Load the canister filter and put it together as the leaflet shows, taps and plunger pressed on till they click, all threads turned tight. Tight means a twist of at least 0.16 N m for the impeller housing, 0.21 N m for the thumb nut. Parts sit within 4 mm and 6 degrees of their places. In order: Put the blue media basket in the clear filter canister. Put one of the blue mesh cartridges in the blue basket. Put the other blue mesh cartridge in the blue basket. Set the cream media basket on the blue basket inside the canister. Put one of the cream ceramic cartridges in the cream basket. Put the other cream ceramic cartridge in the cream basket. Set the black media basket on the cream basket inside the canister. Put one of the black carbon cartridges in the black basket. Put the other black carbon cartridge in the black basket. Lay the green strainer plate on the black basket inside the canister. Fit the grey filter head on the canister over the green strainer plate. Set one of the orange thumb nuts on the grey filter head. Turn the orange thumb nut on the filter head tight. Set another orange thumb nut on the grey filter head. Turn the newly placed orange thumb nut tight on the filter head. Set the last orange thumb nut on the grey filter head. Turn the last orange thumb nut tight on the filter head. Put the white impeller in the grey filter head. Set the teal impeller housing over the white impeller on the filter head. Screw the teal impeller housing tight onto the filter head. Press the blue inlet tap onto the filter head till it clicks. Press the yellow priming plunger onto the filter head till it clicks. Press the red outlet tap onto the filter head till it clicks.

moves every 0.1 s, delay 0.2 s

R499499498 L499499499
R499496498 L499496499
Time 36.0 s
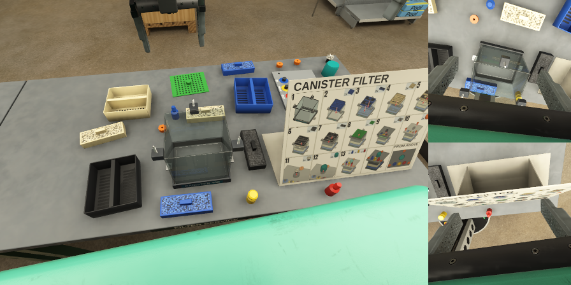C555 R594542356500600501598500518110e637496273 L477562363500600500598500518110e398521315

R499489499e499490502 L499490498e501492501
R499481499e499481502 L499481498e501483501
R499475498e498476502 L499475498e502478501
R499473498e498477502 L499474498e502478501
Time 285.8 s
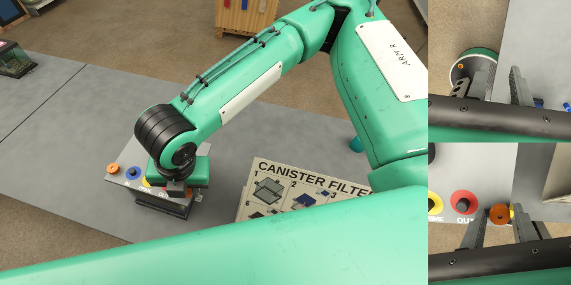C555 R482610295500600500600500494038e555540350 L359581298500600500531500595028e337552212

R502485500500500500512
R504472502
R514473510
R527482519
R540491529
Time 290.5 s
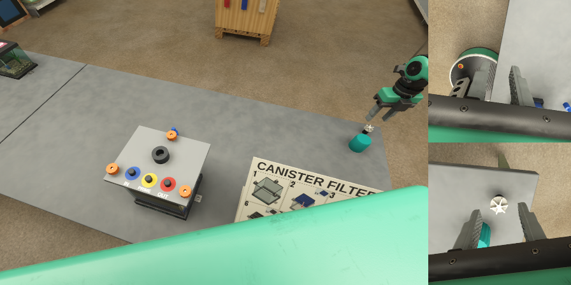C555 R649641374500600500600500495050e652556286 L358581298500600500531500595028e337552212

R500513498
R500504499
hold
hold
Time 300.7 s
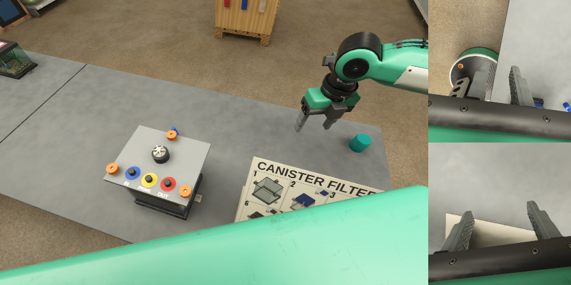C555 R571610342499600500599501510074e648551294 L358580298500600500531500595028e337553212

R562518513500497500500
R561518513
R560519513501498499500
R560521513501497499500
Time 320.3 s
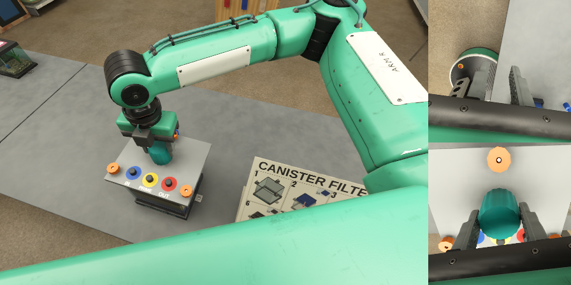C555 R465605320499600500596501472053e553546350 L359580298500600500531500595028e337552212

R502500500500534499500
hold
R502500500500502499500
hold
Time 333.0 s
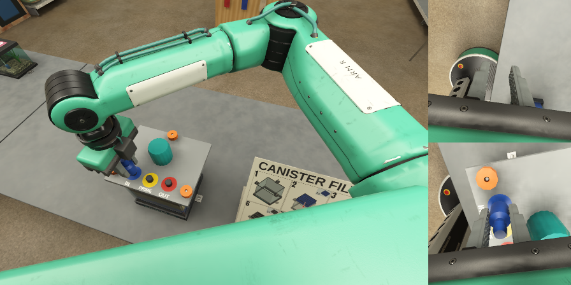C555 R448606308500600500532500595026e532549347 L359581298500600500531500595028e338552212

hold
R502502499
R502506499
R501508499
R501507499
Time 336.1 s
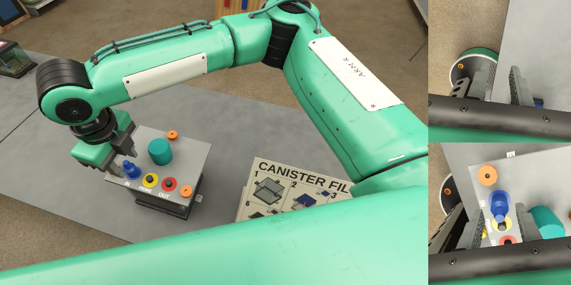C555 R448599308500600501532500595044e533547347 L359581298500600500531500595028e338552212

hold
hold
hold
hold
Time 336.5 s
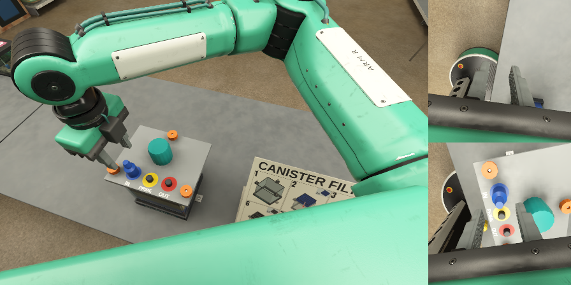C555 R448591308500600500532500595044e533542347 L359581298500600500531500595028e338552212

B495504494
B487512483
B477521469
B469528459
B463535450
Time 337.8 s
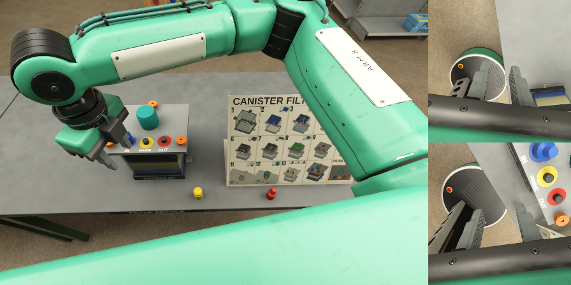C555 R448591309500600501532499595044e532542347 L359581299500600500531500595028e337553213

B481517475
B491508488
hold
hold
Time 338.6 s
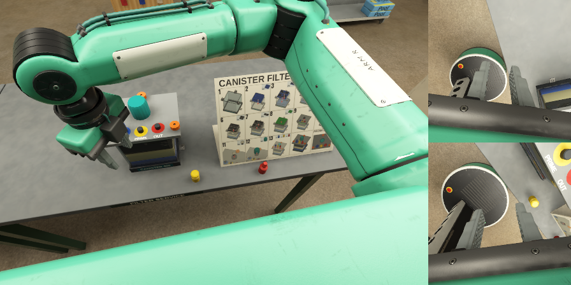C555 R448591308500600500532500595044e532542346 L359581298500600499531501595028e337552211

hold
hold
hold
R513512504
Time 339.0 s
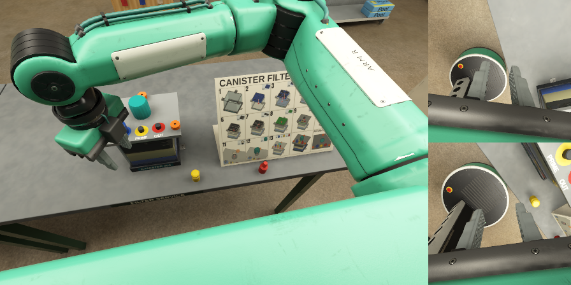C555 R448591308500600501532499595044e533542347 L359581298500600500531500595028e338552212

R525526509500501500500
R536539515
R541545518500501500500
R543549518500502500500
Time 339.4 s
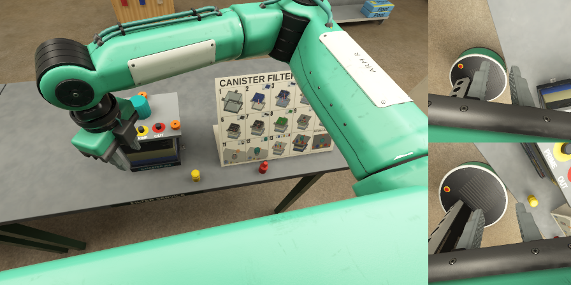C555 R453597311500600501533499595044e538546348 L359581298500600500531500595028e338553212

R542549517
R541550516500501500500e544526500
R538548515500501500500e542523498
R530541512500501500500e531521496
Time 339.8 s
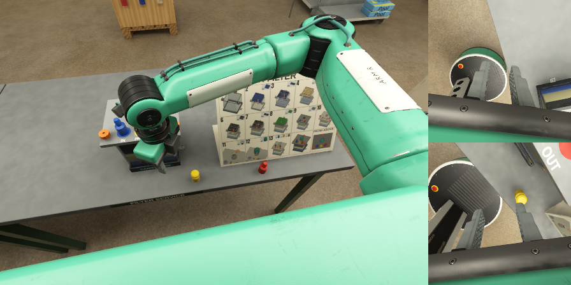C555 R470618318500600500535500594044e557558351 L359581298500600500531500595028e337552212

R521533508500501500500e522518496
R511518504e511508498
Re501503499
hold
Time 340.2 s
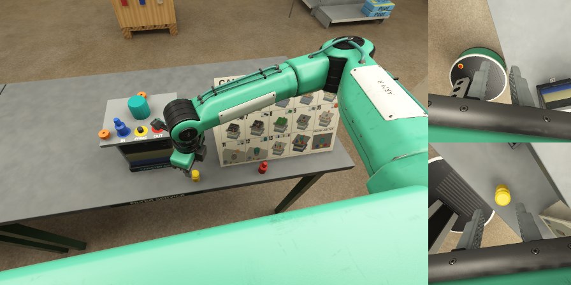C555 R483636324500600500536500593044e571567349 L359581298500600500531500595028e337553211

hold
R499510500
R498522501
R499528500
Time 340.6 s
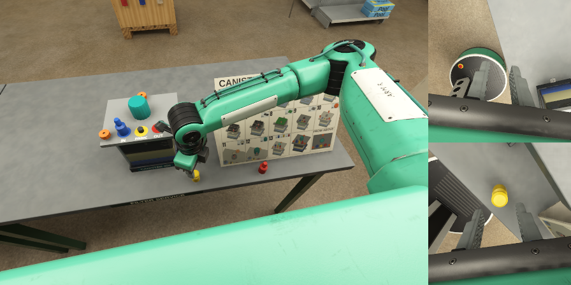C555 R484637324500600500536500593044e572568349 L359581298500600500531500595028e337553211

R500527500
R501524499
R501520499
R501512499
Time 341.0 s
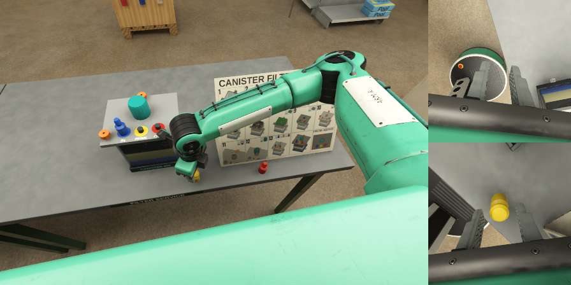C555 R483648325500600500536500593044e570574348 L359581298500600500531500595028e337553211

hold
hold
R501499499
R501499499500500500470
hold
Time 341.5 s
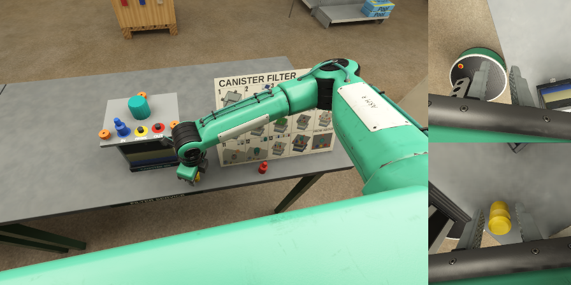C555 R483654325500600500536500593044e570577347 L359581298500600500531500595028e337553212

hold
hold
hold
hold
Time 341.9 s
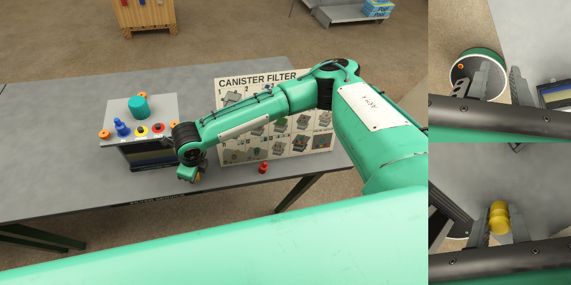C555 R483654325500600500536500593026e570577347 L359581298500600500531500595028e337553211

R501482500e500488503
R501464500e502478505
R501448500e503469506
R501439500
R497435501500499500500
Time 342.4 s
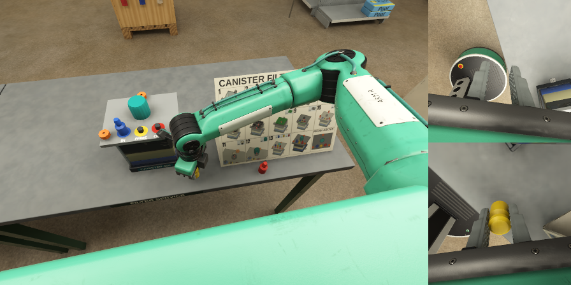C555 R483644325500600500536500593026e571573348 L359581298500600500531500595028e337553211

R492436503499496500500
R481440509499492500500
R470446514500488500500e472468502
R460453517500484500500
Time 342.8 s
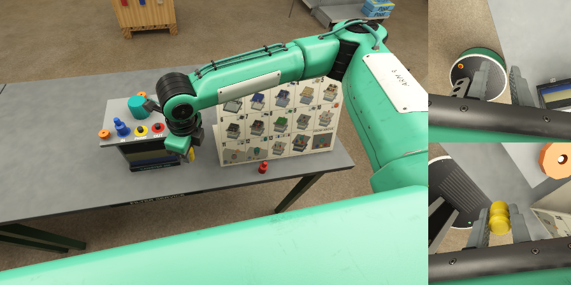C555 R480616326500600500532500595026e570558350 L359580298500600500531500595028e337553212

R454458519500481500500
R452465521501480500500
R453471521501480501500
R460483517501483501500
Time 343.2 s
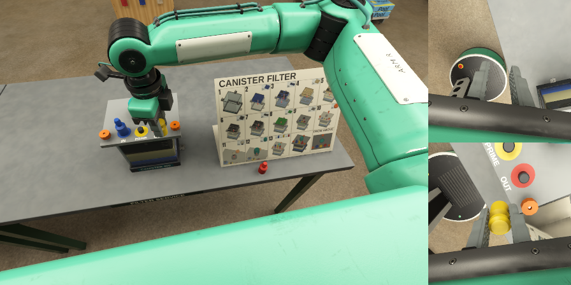C555 R462597334500600499508501600026e556547351 L359581298500600500531500595028e337553211

R471495512501488501500
R486501506501494501500
hold
hold
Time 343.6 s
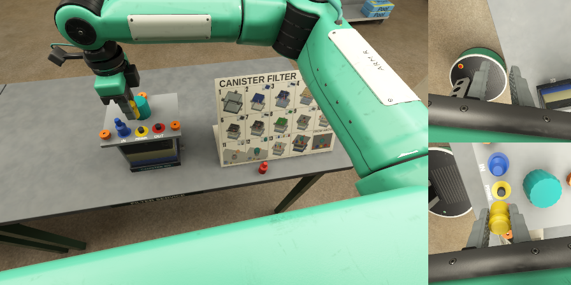C555 R447592341500600500486500599026e540543348 L359581298500600500531500595028e338553211

R502499499500500500500
hold
hold
hold
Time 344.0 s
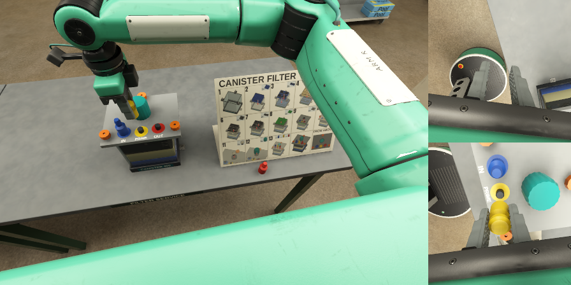C555 R447592341500600500485500599026e539544348 L359581298500600500531500595028e337553211

R501501500
R501512500
R501524500
R501528499
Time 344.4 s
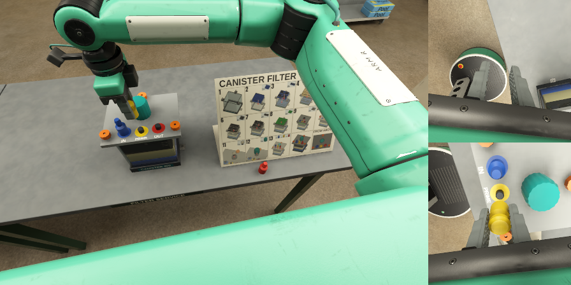C555 R447593341500600500485500599026e539544348 L359581298500600500531500595028e338553211

R501525499
R501519499
R502513499
R502506499
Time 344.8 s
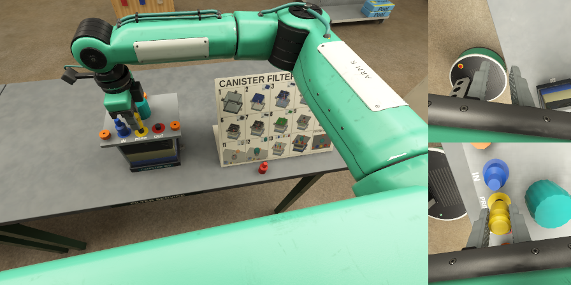C555 R446604341500600500485500599026e539550349 L359581298500600500531500595028e338553211

R501504499
hold
hold
R501502499
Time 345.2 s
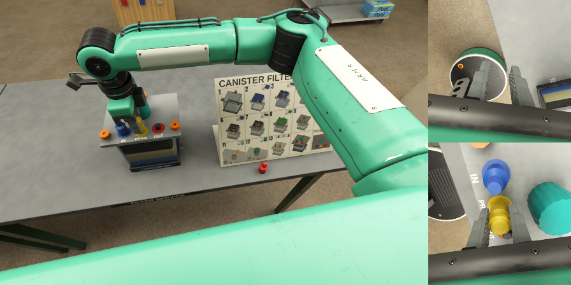C555 R447607341500600500485500599026e539553349 L359581298500600500531500595028e337553211

R501505499
R501507499
R501507499
R501510499
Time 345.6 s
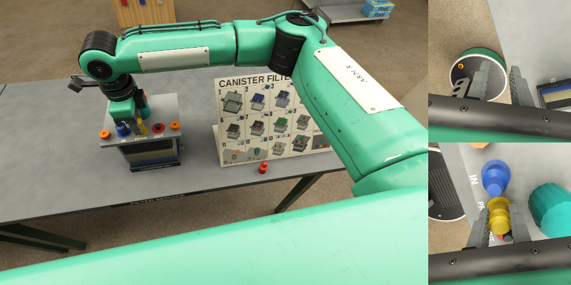C555 R447609341500600500485500599026e539553349 L359581298500600500531500595028e337553211

R501513499
hold
hold
R500505499
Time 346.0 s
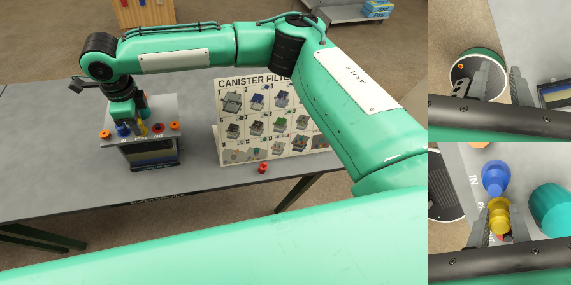C555 R446609342500600501485499599026e539554349 L359581299500600500531500595028e337553212

R500499499
R500498499
hold
hold
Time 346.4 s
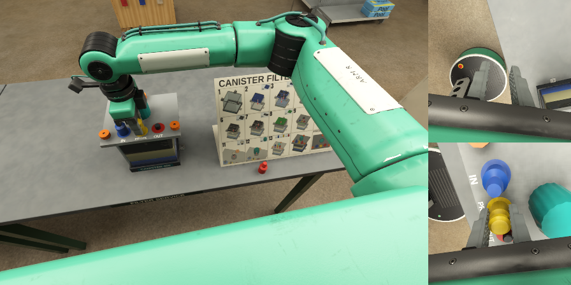C555 R446609341500600500485500599026e539554349 L359581298500600500531500595028e337552212

hold
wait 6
R500490499
R500484499
R500483499
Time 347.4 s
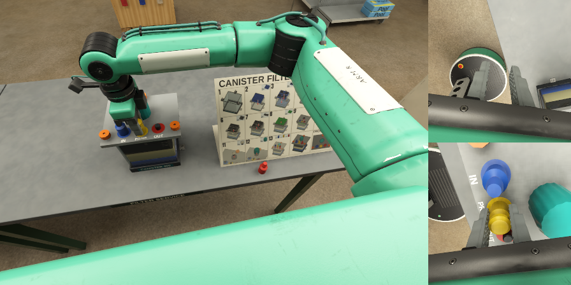C555 R447609341500600500486500599026e539554349 L359581298500600500531500595028e337553211

hold
hold
hold
hold
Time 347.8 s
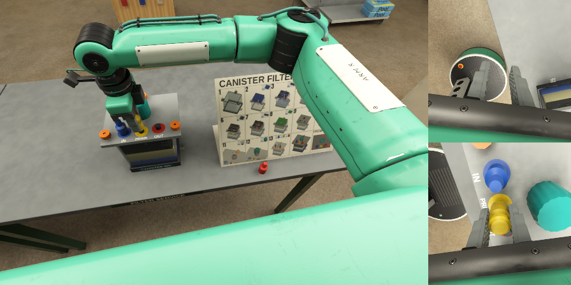C555 R446605341500600500485500599026e539552349 L359581298500600500531500595028e338553211

R502503500
R503506500
R503505500
hold
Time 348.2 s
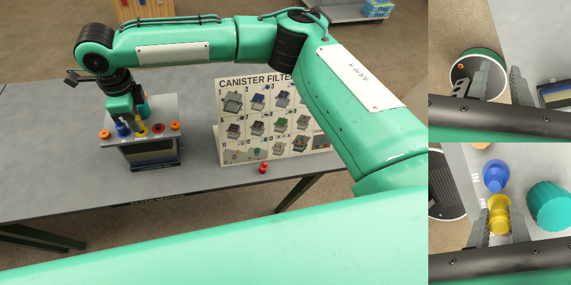C555 R447605341500600500485500599026e539552349 L359581298500600500531500595028e338553211

hold
hold
R501502500
R501506500
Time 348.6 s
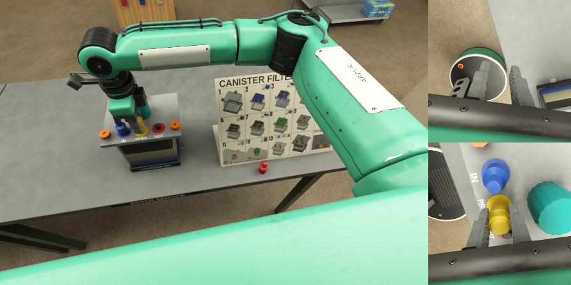C555 R447607341500600500485500599026e540553349 L359581298500600500531500595028e338553212

R501509500
R501509500
R501512500
R501515500
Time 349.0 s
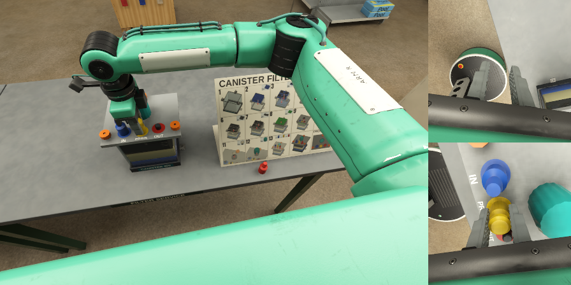C555 R447609342500600500485500599026e540555349 L359581298500600500531500595028e337553212

hold
R501515500
hold
hold
R501507500
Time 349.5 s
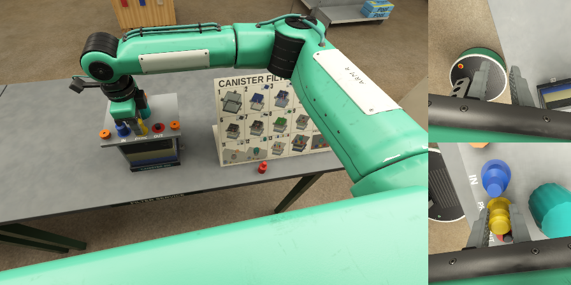C554 R446609342500600500485500599026e539555350 L358581299500600500531500595028e337553213

R501501500
R501499500
hold
hold
hold
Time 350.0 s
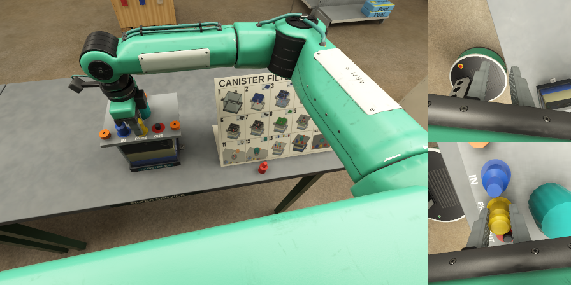C555 R447609341500600500485500599026e540555349 L359581299500600500531500595028e337552212

hold
R501498500
hold
hold
R501499499
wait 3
R501499499500500500512
hold
hold
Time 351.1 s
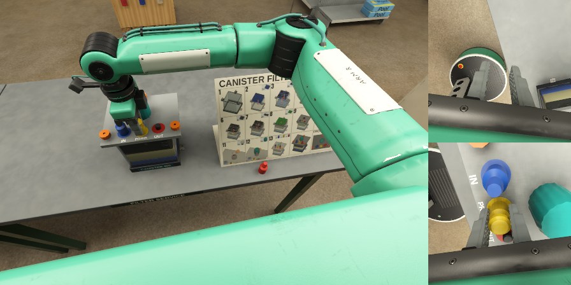C555 R447609341500600500485500599026e540555349 L359581298500600500531500595028e337553211

hold
hold
hold
R501482500500500500506
R502464500
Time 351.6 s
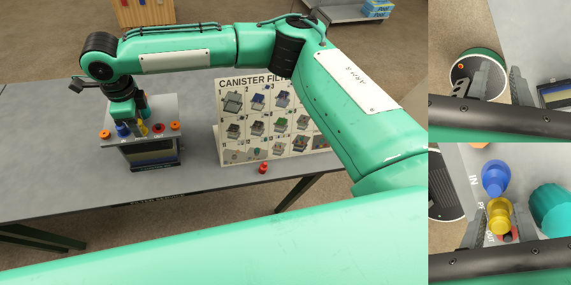C555 R447609341500600500485500599038e540555349 L359581298500600500531500595028e338553211

R506458500500501500500
R514464498500503500500
R532479496500507500500e527488504
R550495495500511500500
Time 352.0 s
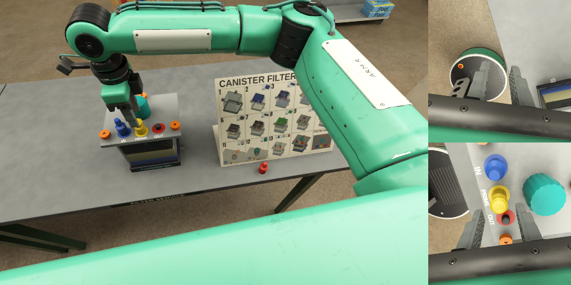C555 R448595341500600500486500599044e540549349 L359581298500600500531500595028e338553211

R561509494500514500500
R564517493499515500500
R564521493499515500500
R563524493499515499500e559511493
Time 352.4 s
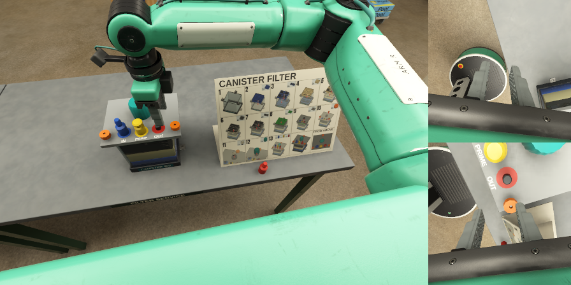C555 R469595339499600501503499600044e558547351 L359581298500600500531500595028e337553211

R562526493500515499500e559512489 Le500501502
R561527493500514499500e560515484 Le500498502
R560528492499514500500
R560530492499514500500
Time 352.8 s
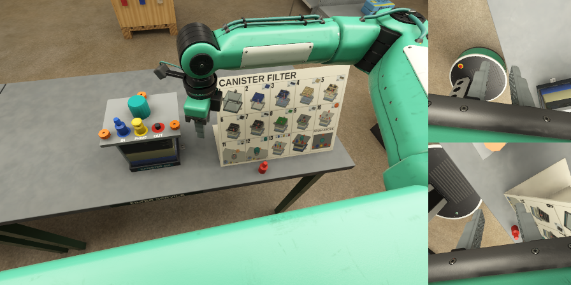C555 R495605336500600501525500597044e584552348 L359581298500600500531500595028e337553211

R559531493500514500500
R557532494500514500500
R556535493500513499500
R552535493500512499500e547510462
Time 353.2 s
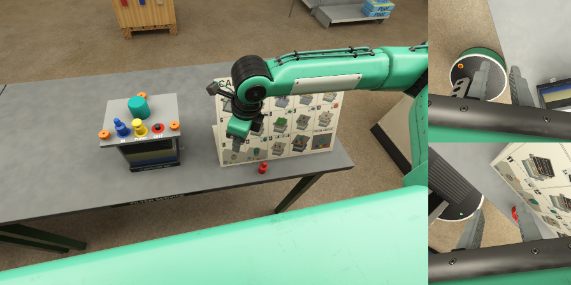C555 R520618333499600500545500589044e610560336 L358581298500600500531500595028e337553211

R539532495500509500500e532506470
R526527497500506500500
R512515498
R504505499
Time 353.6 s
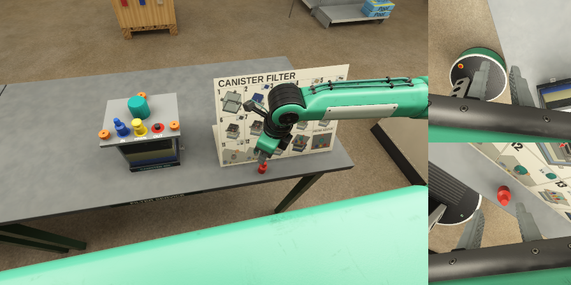C555 R539633331499600500558500581044e629565321 L358581298500600500531500595028e337553212

hold
hold
hold
hold
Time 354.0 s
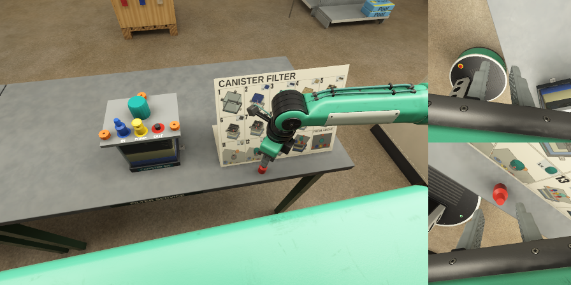C555 R541636331500600500559500581044e632566318 L358581298500600500531500595028e337553212

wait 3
R499512501
R498525502
R499531501
R501531500
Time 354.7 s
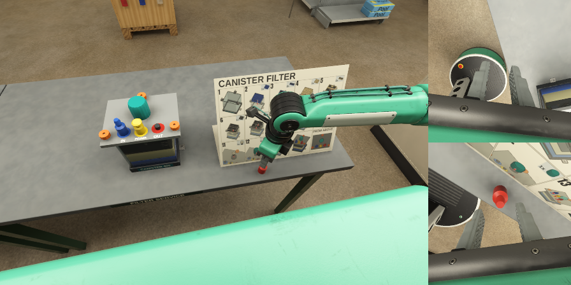C555 R540639332500600500559500581044e631567319 L358581298500600500531500595028e337553212

R501529499
R501524498
R501514499
hold
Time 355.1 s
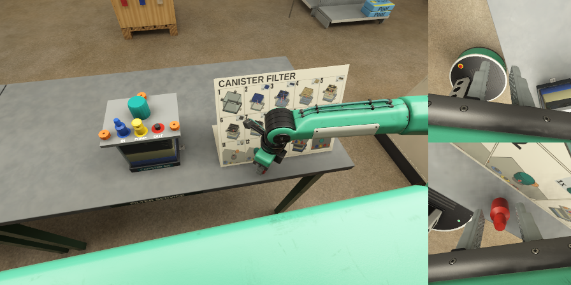C555 R540652332500600500559500581044e629573319 L358581298500600500531500595028e337553211

hold
hold
R500499499500501500470
hold
R501500499500500500500
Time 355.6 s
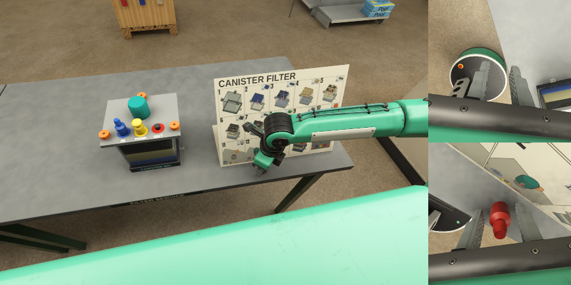C555 R540654332500600500559500581044e629575319 L358581298500600500531500595028e337553212

hold
hold
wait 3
R498484500500499500500
R494467501500498500500e497485507
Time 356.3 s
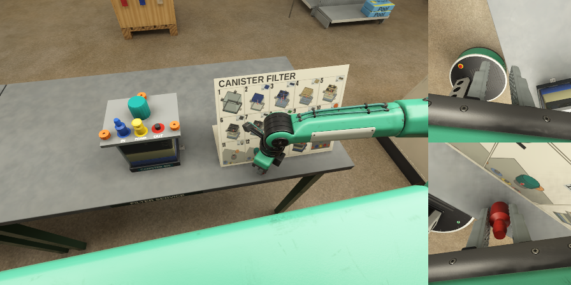C555 R540654332500600500560500580026e629575319 L358581298500600500531500595028e337553212

R481455503500495500500e487482517
R468452504500491500500e475485526
R458452505500488500500e464484533
R454455506500487500500
